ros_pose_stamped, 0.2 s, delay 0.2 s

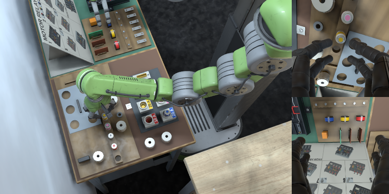R 416 -331 208, 0 0 -100, 0 100 0, 126, tips 18 -74 147, 18 74 147, -18 74 147, -18 -74 147. L 529 35 79, 0 0 -100, 97 26 0, 30, tips 19 23 147, 18 -23 147, -18 -23 147, -18 23 146. Base. Camera 513 488 1261, -13 -35 -93, -94 33 1
right_pose: {position: {x: 0.4155, y: -0.3308, z: 0.2079}, orientation: {x: 0.000, y: 1.000, z: -0.002, w: 0.001}}
right_gripper: {position: 0.1261}
right_thumb: {thumb_x: 0.0184, thumb_y: -0.0738, thumb_z: 0.1467}
right_index: {index_x: 0.0184, index_y: 0.0737, index_z: 0.1467}
right_middle: {middle_x: -0.0184, middle_y: 0.0737, middle_z: 0.1467}
right_ring: {ring_x: -0.0184, ring_y: -0.0737, ring_z: 0.1467}
left_pose: {position: {x: 0.5288, y: 0.0348, z: 0.0788}, orientation: {x: -0.610, y: -0.793, z: 0.000, w: 0.001}}
left_gripper: {position: 0.0299}
left_thumb: {thumb_x: 0.0186, thumb_y: 0.0233, thumb_z: 0.1465}
left_index: {index_x: 0.0184, index_y: -0.0226, index_z: 0.1466}
left_middle: {middle_x: -0.0184, middle_y: -0.0226, middle_z: 0.1466}
left_ring: {ring_x: -0.0184, ring_y: 0.0229, ring_z: 0.1465}
base: {forward: 0.0000, left: 0.0000, turn_left: 0.000}

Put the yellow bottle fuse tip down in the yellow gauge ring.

right_pose: {position: {x: 0.4152, y: -0.3307, z: 0.2081}, orientation: {x: 0.000, y: 1.000, z: -0.002, w: 0.002}}
left_pose: {position: {x: 0.5286, y: 0.0352, z: 0.0737}, orientation: {x: -0.610, y: -0.793, z: 0.000, w: 0.001}}
left_thumb: {thumb_x: 0.0186, thumb_y: 0.0234, thumb_z: 0.1465}
left_index: {index_x: 0.0184, index_y: -0.0221, index_z: 0.1463}
left_middle: {middle_x: -0.0184, middle_y: -0.0226, middle_z: 0.1467}
left_ring: {ring_x: -0.0184, ring_y: 0.0229, ring_z: 0.1464}
